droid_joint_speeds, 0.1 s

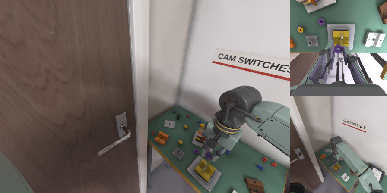R joints 70 103 -70 128 -67 97 -101, 575 -20 126, 1 0 -100, -31 -95 0, 20. Torso joints 618. Base. Camera 231 48 548, 70 46 -55, 54 -84 0

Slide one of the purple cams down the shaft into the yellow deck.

[0.04, 0.00, 0.01, 0.00, 0.01, 0.00, -0.04, 0.87, 0.002, 0.000, 0.000, 0.00]
